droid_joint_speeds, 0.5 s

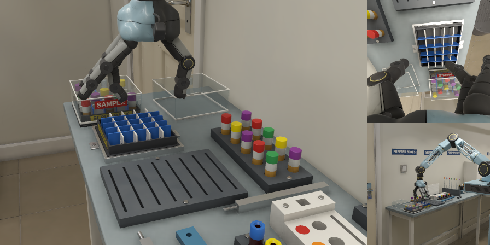R joints 17 55 47 105 -54 45 -111, 682 200 97, -1 4 -100, -98 18 1, 91, tips 0 -62 176, 30 124 157, 0 52 178, -30 120 161. Torso joints 591. Camera 439 -536 370, 36 84 -41, 92 -39 1

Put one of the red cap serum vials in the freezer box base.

[0.05, 0.02, -0.05, -0.10, 0.04, -0.06, 0.20, 0.64, 0.000, 0.024, 0.000, 0.000, 0.000, 0.000, 0.000, -0.035, 0.000, 0.000, 0.000, 0.000, 0.000]
